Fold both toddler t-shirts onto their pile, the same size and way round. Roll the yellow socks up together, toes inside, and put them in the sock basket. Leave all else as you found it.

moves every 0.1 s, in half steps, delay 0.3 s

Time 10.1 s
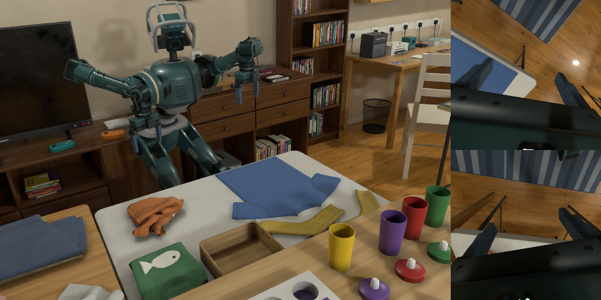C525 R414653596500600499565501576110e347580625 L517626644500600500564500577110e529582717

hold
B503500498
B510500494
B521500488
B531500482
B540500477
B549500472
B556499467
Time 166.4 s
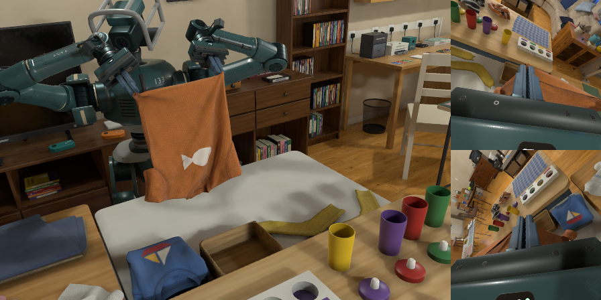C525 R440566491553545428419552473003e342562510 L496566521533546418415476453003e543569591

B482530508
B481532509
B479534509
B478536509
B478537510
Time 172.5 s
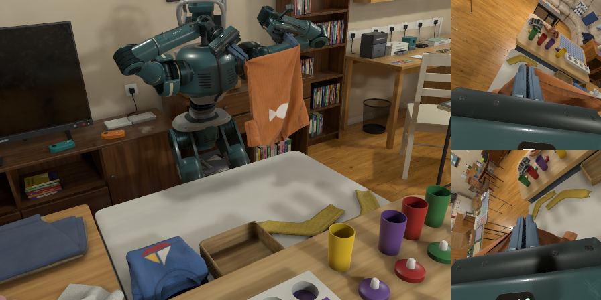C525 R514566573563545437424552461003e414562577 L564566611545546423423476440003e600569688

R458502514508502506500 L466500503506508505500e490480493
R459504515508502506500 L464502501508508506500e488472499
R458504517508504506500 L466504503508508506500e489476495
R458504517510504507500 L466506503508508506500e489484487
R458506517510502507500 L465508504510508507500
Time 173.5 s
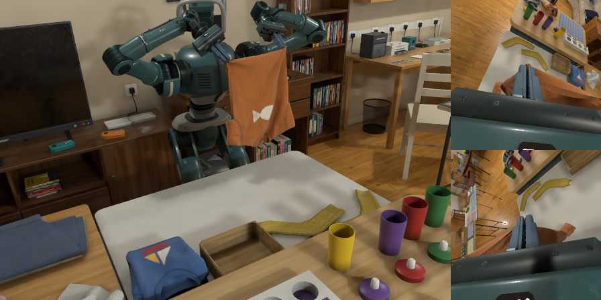C525 R496568580557558442418550471003e402562580 L549568613532559426419476447003e596562682

R469516522514504508500 L474516516511512508500
R474516526513504509500 L479516519513512509500
R478522526511502508500 L482522521513508509500
R482528529511500508500 L485528524511506508500
R483536530513498507500 L486536527513506507500
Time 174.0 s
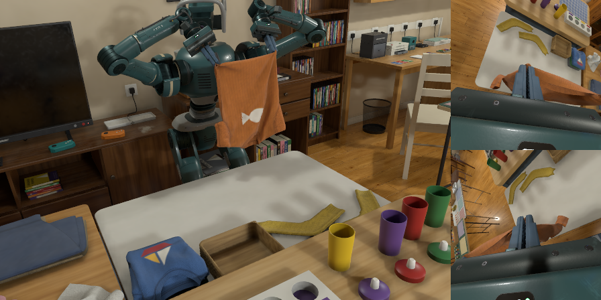C525 R487572586550569448414547479003e398563581 L541572616520569430415476452003e595562680

R484542528513496507500 L484542528513504507500
R486546522513496507500e487512501 L485546524513504507500
R491548516514498508500e491512499 L490548517513504507500
R496544509513498507500 L497544508511504505500
R499538502511496505500 L500538500511502505500
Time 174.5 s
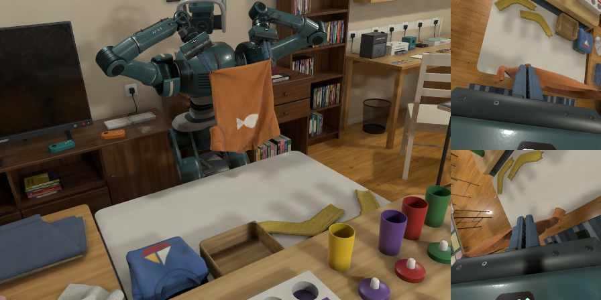C525 R482582594546578457411543483003e396565581 L537582624511578439415476454003e597566681

R501536498511496505500 L500534497511502505500
R501534498511496508500 L501534498511504505500
R502534497510498507500 L504536498511504505500
R504534495511498505500 L504536495511502505500
R504536491 L505536489
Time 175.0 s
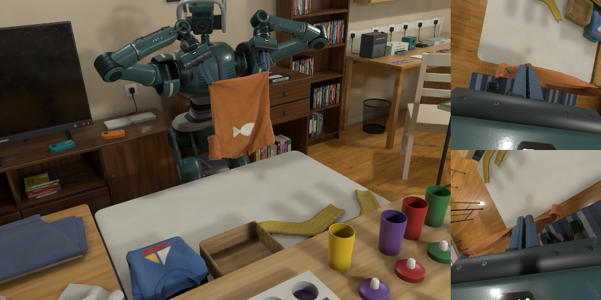C525 R481592595542584466409539485003e395570580 L536592625505584446415476454003e599571681

R506538485 L509538484
R511540478 L512540479
R516540472 L516540472502500501500
R521540464502500501500 L520540462e506522502
R523542458 L523542458e504526498
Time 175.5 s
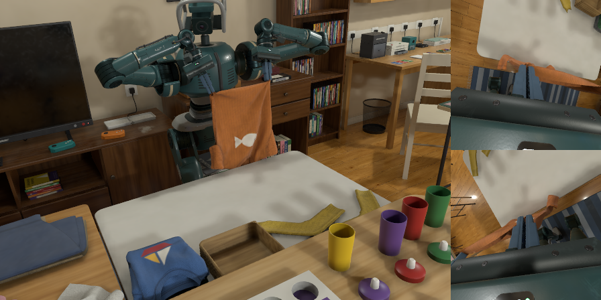C525 R483603591540587472408537486003e395576578 L538603621502587451415476454003e601578681

R526542454 L527542453e503538490
R526542450 L528542448e504538491
R529542447 L529544447
R529542447500498500500e510518493 L530542448
R530542445e513518492 L530542448500500500500
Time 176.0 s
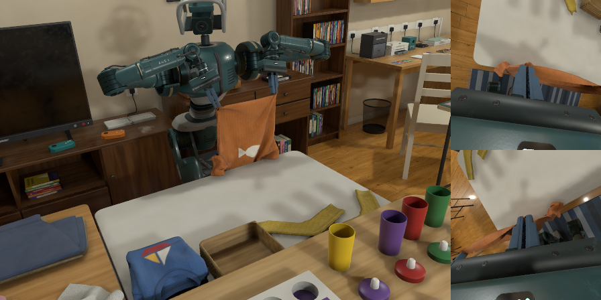C525 R489614581539588473408537486003e397582575 L544614611501588452415476454003e602586679

R530542448e519518491 L529542447
R528544451 L528544448
R527542453 L527542453
R525540456498502499500 L525540456
R522542459497502498500 L522542459497500498500
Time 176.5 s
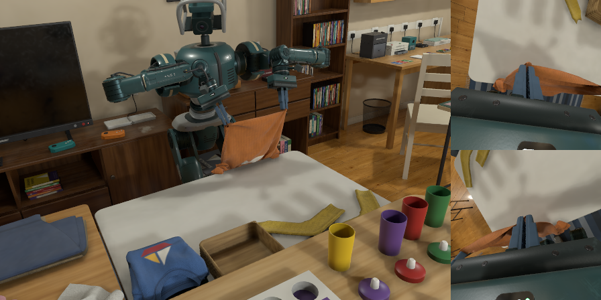C525 R497627565539588473408536485003e402588573 L552627595501588452415476454003e601593676

R522542459495502496500 L521542461492500497500
R521542461494502495500 L522542459492498497500
R521542461494502495500 L522542459495498496500
R521542461495502496500 L521542461495498496500
R521542461495502496500 L521542464494498498500
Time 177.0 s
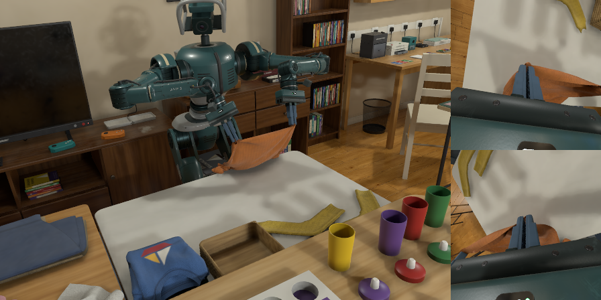C525 R503637555540587471408537486003e406594571 L558637585502586450414476454003e600599673

R521542464494502498500 L521542464494498498500
R521540464494500498500 L520540462495498496500
R520538462495500496500 L520538462494500495500
R520538462495502496500 L520538462492500497500e490512483
R520538462495502496500 L521538464494498498500
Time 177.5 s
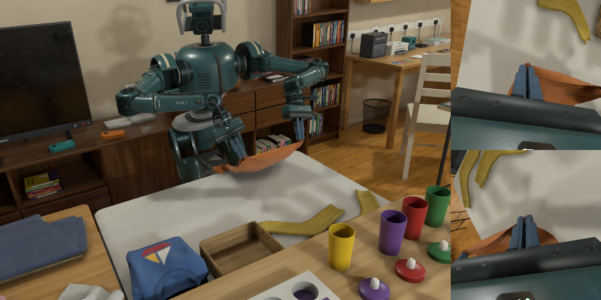C525 R508649544542584466409539485003e411600570 L564648574505584446415476454003e598605669

R521536464495502496500e524510498 L521536464494498498500
R519534464495502496500e523514499 L520536465495498496500
R520532465492502497500e524520500 L520532465495498496500
R519532464e524516500 L519530464495498496500
R519532464495502496500 L519532464494500498500
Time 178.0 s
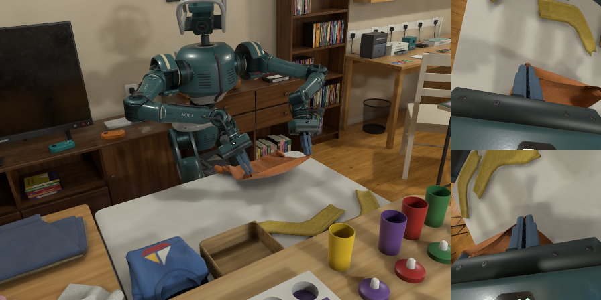C525 R514660533544581461410541484003e418604570 L570660563508581442415476454003e595609664

R520530465494502495500 L520530465494500498500
R519530467492502497500 L519530467494498495500
R520526465492502497500 L519528467494498495500
R517528466495502496500 L519526467494498495500
R515524469495502496500 L517524470494498498500
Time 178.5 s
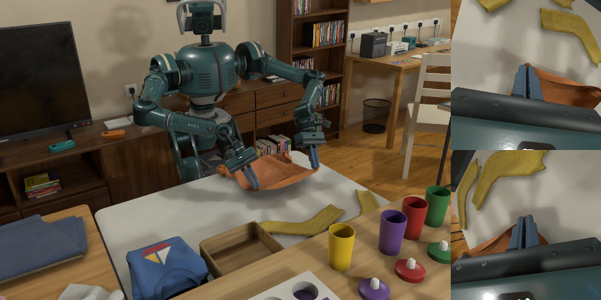C525 R519668525545578457411542483003e425610570 L574667554511578438414476454003e590614659

R511514481 L509516481
L505504494
hold
hold
hold
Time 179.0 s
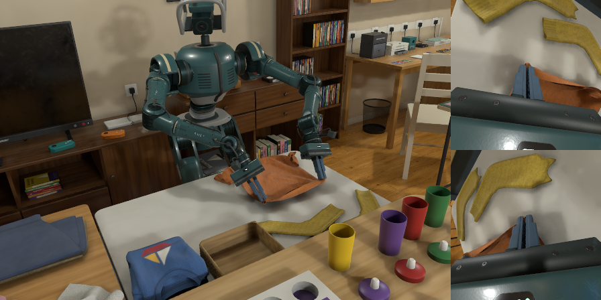C525 R523673517546575453412544483003e431613571 L578673547513575435415475454003e587617655

hold
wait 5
R505502496498500499500 L504502498498500499500
R512506494 L511506495
R517510493497500498500 L516510495498498499500
R521510491 L517510493497498498500
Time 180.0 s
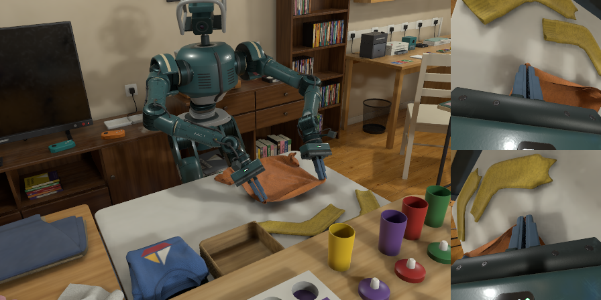C525 R523673517547575453412544483003e431613571 L578673547514575435415476454003e587617655

R522510486496502499500 L519510491
R523510485496502499500 L520512490497500498500
R521512481497500498500 L519512487497498498500
R521510478497500498500 L519510487497498498500
R521508478497502498500 L518508486497500498500
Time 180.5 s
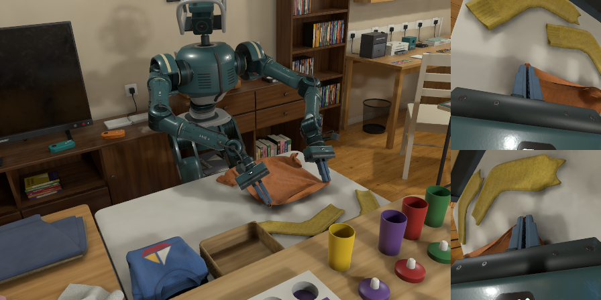C525 R528676515547573450412544482003e438615572 L583676545515573433415476454003e585619654

R521508481497502498500 L516510485497500498500
R520508480497500498500 L516510485497498498500
R515508479496500499500 L513508485
R510506483 L509506487498500499500
R509504487498502499500 L507504490498500499500
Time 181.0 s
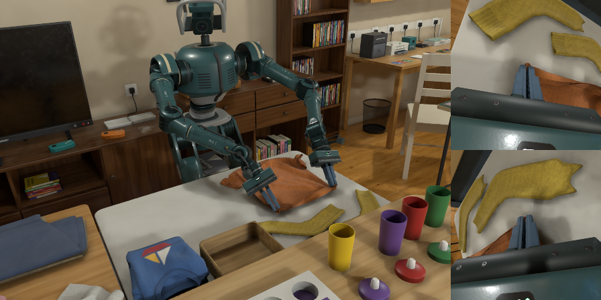C525 R534678509548571448413546481003e447618575 L587679541517571432415476454003e582620651

L504502495498500499500
hold
hold
hold
hold
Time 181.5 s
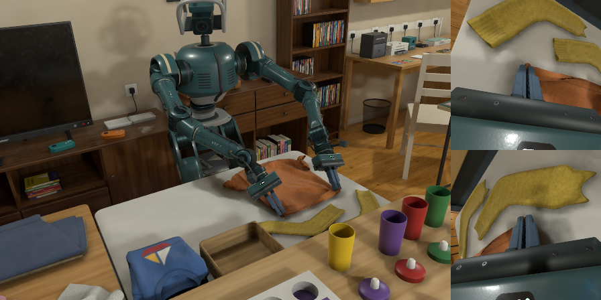C525 R536680506548569447413546481003e452619577 L589680539518570430414476454003e580621649

hold
R500502497502498501506 L503502500502500501507
R500502497502498501511 L504504498505502504511
R498502499502500501500 L505502496505502504500
R497502498503500502500 L508500499505502504500
R495500494 L514500498
R493498490 L521500495503500502500
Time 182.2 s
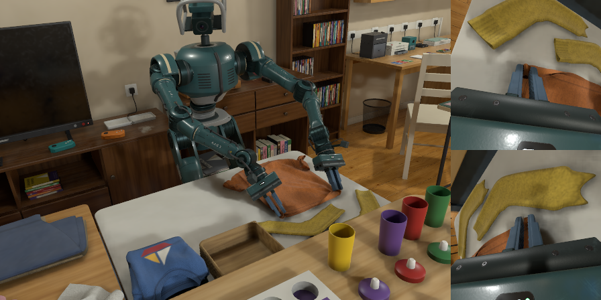C525 R536680505548570448413546481014e452619577 L590680538517571432415476454014e579620648

R487498488502500501500 L524500498503500502500
R484496488503500500504 L524498500504502501505
R483490490506502499500 L521494508506506499500
R480482493511506498506 L519484514506510495509
R474472498514508498500 L521472522507512493500
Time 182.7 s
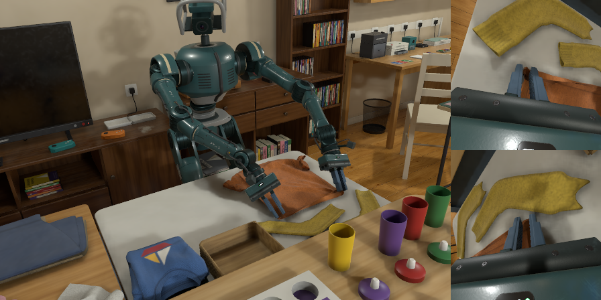C525 R533680503548572449413545482017e452618577 L596680538514574434415476454014e577620646

R468464504517510497500 L518464526507514493500
R465460507517510497500 L516460529507514493500
R469462509517510497505 L513462529507514493505
R467470511516514499500e466476485 L510468530510518493500
R467476511517518500500e467474491 L506474529511522491500
